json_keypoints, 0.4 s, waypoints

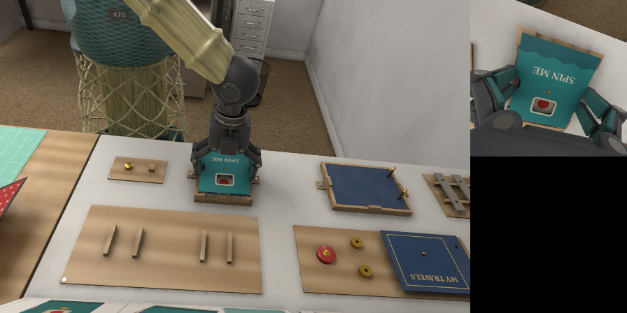R 702 227 28, 0 3 -100, 22 98 3, 110. Camera 1161 79 540, -68 25 -69, 22 97 13
{"arm": {"points": [701.8, 223.5, 147.7, 687.8, 164.2, 25.7, 716.2, 290.7, 29.8]}}

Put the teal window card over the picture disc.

{"arm": {"points": [703.8, 223.7, 143.4, 689.9, 166.7, 21.5, 717.4, 288.6, 25.5]}}
